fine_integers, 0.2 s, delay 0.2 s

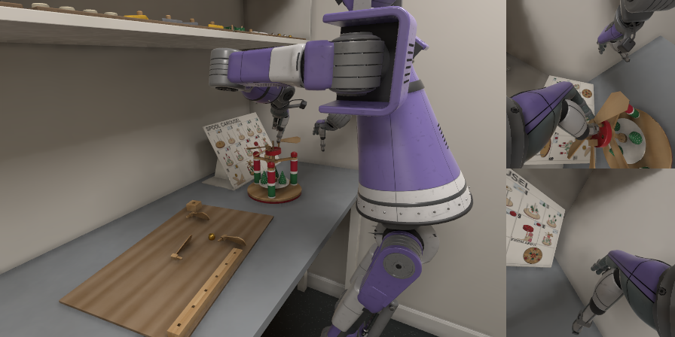R 329 -458 171, 27 -32 -91, 58 -70 42, 96, tips 15 -12 123, 21 106 124, 4 106 125, -13 107 122. L 395 -206 231, 19 6 -98, -35 94 -2, 2, tips 16 -34 124, 16 -56 126, 7 -45 63, -10 -43 56. Base. Camera -139 780 501, 53 -78 -33, -84 -55 -4
32861,-45833,17104,25635,9311,1998,9600,1497,-1209,12305,2109,10568,12423,397,10635,12531,-1252,10671,12162,39509,-20597,23090,-5283,28904,298,164,1565,-3389,12399,1601,-5588,12566,663,-4517,6250,-989,-4333,5553,0,0,0

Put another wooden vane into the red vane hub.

32852,-45850,17087,25636,9311,1995,9600,1492,-1200,12307,2113,10562,12425,393,10631,12533,-1256,10666,12164,39841,-20762,22420,-5340,29120,-26,0,1729,-4492,12085,1767,-4487,12173,660,-4511,6316,-988,-4336,5546,2,-14,0
